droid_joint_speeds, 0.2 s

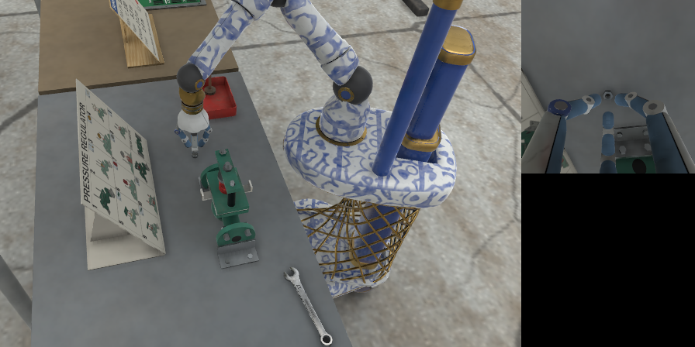R joints 21 44 53 105 -44 54 -113, 492 147 45, 0 1 -100, -97 24 0, 25, tips 0 -20 146, 18 10 147, -18 10 147. Torso joints 527. Base. Camera 221 1095 1063, 4 -65 -76, -99 -14 7

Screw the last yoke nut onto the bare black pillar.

[-0.06, 0.08, -0.09, 0.03, -0.09, -0.11, 0.06, 0.82, 0.000, 0.000, 0.000, 0.000, 0.000, 0.000, 0.000, 0.000, 0.000, 0.000, 0.000, 0.000, 0.00]
